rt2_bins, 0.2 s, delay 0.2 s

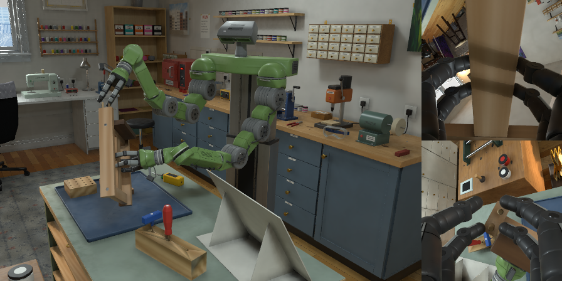R 757 -154 488, 76 18 -62, -30 -75 -59, 18, tips 19 -17 146, 18 17 146, -18 16 146, -18 -16 146. L 757 -105 244, 59 -79 -16, 72 42 55, 42, tips 18 30 143, 18 -28 144, -18 -28 144, -18 30 145. Base. Camera 1688 1002 747, -78 -56 -28, -58 81 2

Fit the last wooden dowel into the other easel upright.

0 125 125 134 128 128 128 223 128 128 128 128 128 128 128 128 128 128 128 128 125 129 129 124 132 129 199 128 128 128 128 128 128 128 128 128 128 128 128 128 128 128
